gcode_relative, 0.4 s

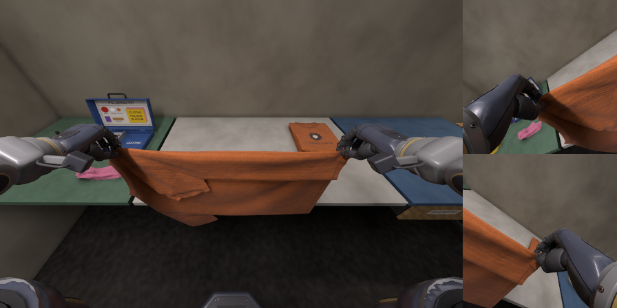R 426 -305 1174, 44 1 -90, 90 1 44, 0, tips 16 48 121, 22 59 126, 4 55 125, -13 50 122, -28 52 109. L 426 311 1174, 43 0 -90, -90 -1 -43, 1, tips 14 -44 122, 17 -60 125, 3 -59 126, -13 -54 122, -27 -54 109. Base. Head 0 42. Camera 116 0 1450, 74 0 -67, 0 -100 0

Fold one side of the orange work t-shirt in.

T1 G91 G1 X8.0 Y-0.3 Z-37.7 A0.0 B5.6 C-0.4 S0.0
T2 G91 G1 X7.8 Y0.7 Z-38.6 A-0.1 B5.6 C-0.1 S0.0
